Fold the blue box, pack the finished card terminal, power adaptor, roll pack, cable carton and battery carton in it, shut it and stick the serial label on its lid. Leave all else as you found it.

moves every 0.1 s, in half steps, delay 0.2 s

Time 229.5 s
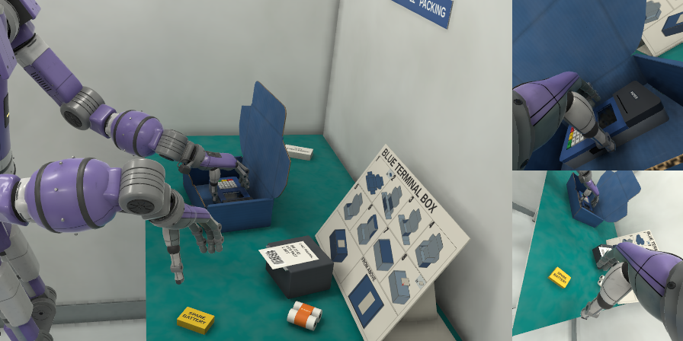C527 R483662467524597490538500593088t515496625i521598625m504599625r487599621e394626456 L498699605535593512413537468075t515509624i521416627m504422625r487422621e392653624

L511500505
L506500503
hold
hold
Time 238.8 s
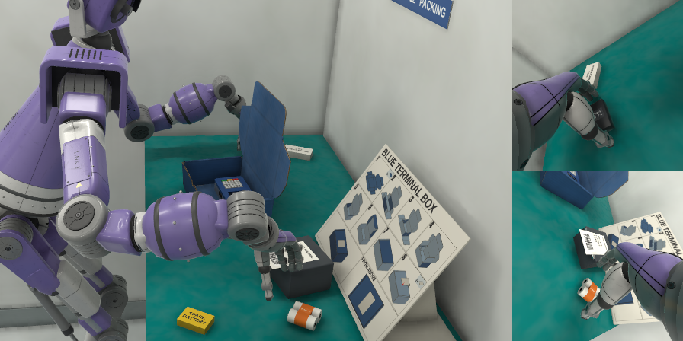C527 R524683486524597491537500593088t515496625i521598625m504599625r487599621e436651473 L511704686502600495403500474084t515503624i521404625m504404625r487403622e418681669

hold
hold
Lt500494500i500506500m500505500r500505500
Lt500488500i500511500m500511500r500511500
Lt500488500i500512500m500512500r500512500
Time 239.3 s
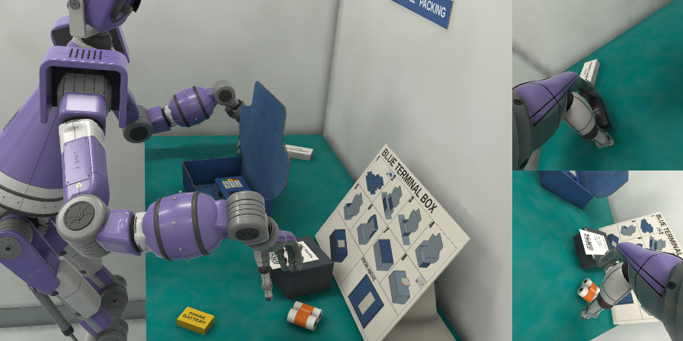C527 R524683486524597491537500593088t515496625i521598625m504599625r487599622e436651473 L511705686502600495403500474082t515502624i521405625m504405625r487404622e417681669

Lt500497500i500501500m500501500r500506500
Lt500492500i500504500m500502500r500505500
Lt500486499i500507500m500503499r500505500
Lt500482498i500511499m500506499r500502500
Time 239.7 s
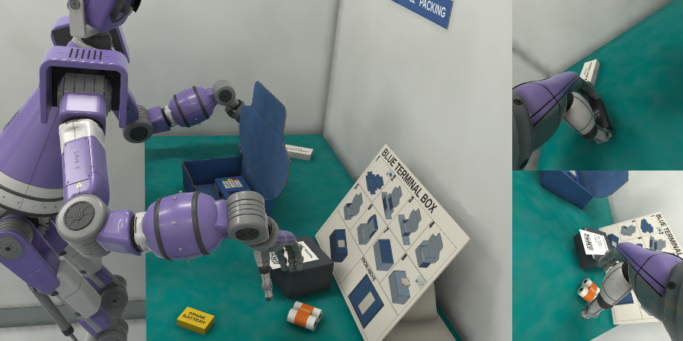C527 R524683486524597491537500593088t515496625i521598625m504599625r487599621e436651473 L511705686502600495403500474062t516491625i521415626m504413625r487414622e417681669

Lt500484499r500503500
Lt500482498i500511499m500506499
hold
Lm500506500
hold
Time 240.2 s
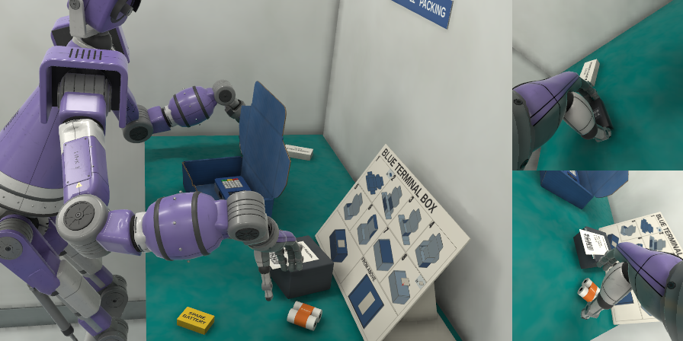C527 R524683486524597491537500593088t515496625i521598625m504599625r487599621e436651473 L511705686502600495403500474059t516490624i521416625m504415625r487415622e417681669

hold
Rt500502500i500498500m500499500r500496500 L500490500
Rt500505501i500495501m500498501 L500478498
Rt500501499i500497500m500497500r500498500 L497464496
Rt500502500i500497500m500498500r500499500 L493454495
Rt500509501i500494501m500497500 L487452496500504500500
